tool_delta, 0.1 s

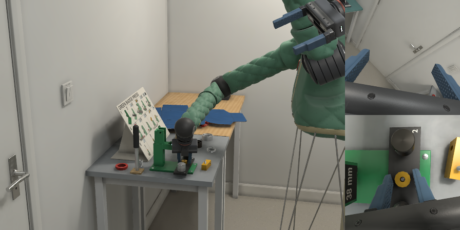R 46 799 2011, 0 89 45, 100 0 0, 35. L 274 138 1143, -91 40 -4, -22 -41 89, 110. Base. Camera 842, 0 28 96, 100 1 0

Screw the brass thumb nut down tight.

R500500500515500469500 L500499501 B500500500
